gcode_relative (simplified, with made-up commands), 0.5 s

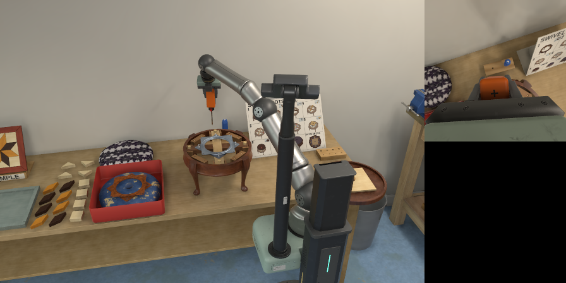R 665 288 377, 41 -11 -91, -25 -97 0, 42. Base. Camera -1092 526 1224, 84 -11 -53, -16 -99 -5

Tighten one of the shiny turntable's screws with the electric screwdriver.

G91 G1 X-76.6 Y-3.6 Z11.9 A0.2 B0.2 C-8.4 S31.8
